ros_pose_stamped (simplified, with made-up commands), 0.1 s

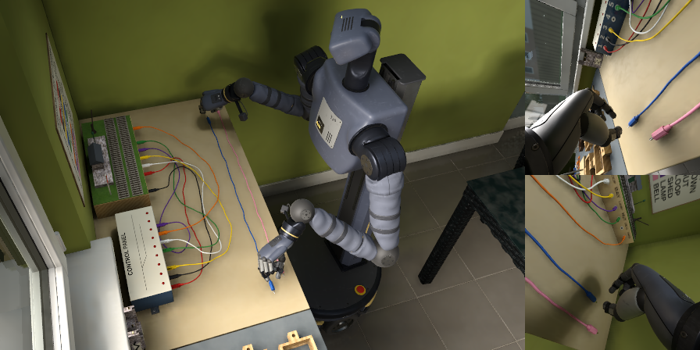R 360 -468 60, 1 -54 -84, 100 -7 5, 9, tips 15 30 125, 15 64 125, 6 44 74, -10 40 66, -21 39 59. L 414 292 59, 8 53 -85, -100 7 -5, 8, tips 15 -30 124, 16 -63 125, 6 -44 74, -10 -40 66, -22 -39 60. Base. Camera 798 962 1413, -29 -59 -76, -92 38 5
right_pose: {position: {x: 0.3604, y: -0.4679, z: 0.0598}, orientation: {x: 0.707, y: 0.649, z: -0.188, w: 0.209}}
right_gripper: {position: 0.0089}
right_thumb: {thumb_x: 0.0149, thumb_y: 0.0300, thumb_z: 0.1246}
right_index: {index_x: 0.0153, index_y: 0.0638, index_z: 0.1252}
right_middle: {middle_x: 0.0064, middle_y: 0.0440, middle_z: 0.0736}
right_ring: {ring_x: -0.0095, ring_y: 0.0403, ring_z: 0.0655}
right_little: {little_x: -0.0215, little_y: 0.0386, little_z: 0.0591}
left_pose: {position: {x: 0.4144, y: 0.2922, z: 0.0588}, orientation: {x: -0.660, y: 0.698, z: 0.170, w: 0.220}}
left_gripper: {position: 0.0083}
left_thumb: {thumb_x: 0.0153, thumb_y: -0.0301, thumb_z: 0.1243}
left_index: {index_x: 0.0155, index_y: -0.0632, index_z: 0.1252}
left_middle: {middle_x: 0.0064, middle_y: -0.0435, middle_z: 0.0743}
left_ring: {ring_x: -0.0103, ring_y: -0.0399, ring_z: 0.0658}
left_little: {little_x: -0.0215, little_y: -0.0389, little_z: 0.0598}
base: {forward: 0.0000, left: 0.0000, turn_left: 0.000}

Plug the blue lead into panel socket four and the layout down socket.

right_pose: {position: {x: 0.3606, y: -0.4679, z: 0.0599}, orientation: {x: 0.706, y: 0.650, z: -0.189, w: 0.209}}
right_thumb: {thumb_x: 0.0151, thumb_y: 0.0306, thumb_z: 0.1244}
right_index: {index_x: 0.0152, index_y: 0.0635, index_z: 0.1251}
right_middle: {middle_x: 0.0061, middle_y: 0.0441, middle_z: 0.0729}
right_ring: {ring_x: -0.0096, ring_y: 0.0397, ring_z: 0.0648}
right_little: {little_x: -0.0213, little_y: 0.0386, little_z: 0.0591}
left_pose: {position: {x: 0.4154, y: 0.2917, z: 0.0589}, orientation: {x: -0.659, y: 0.698, z: 0.171, w: 0.221}}
left_gripper: {position: 0.0078}
left_thumb: {thumb_x: 0.0156, thumb_y: -0.0309, thumb_z: 0.1236}
left_index: {index_x: 0.0154, index_y: -0.0630, index_z: 0.1252}
left_middle: {middle_x: 0.0063, middle_y: -0.0436, middle_z: 0.0736}
left_ring: {ring_x: -0.0103, ring_y: -0.0400, ring_z: 0.0659}
left_little: {little_x: -0.0214, little_y: -0.0389, little_z: 0.0597}
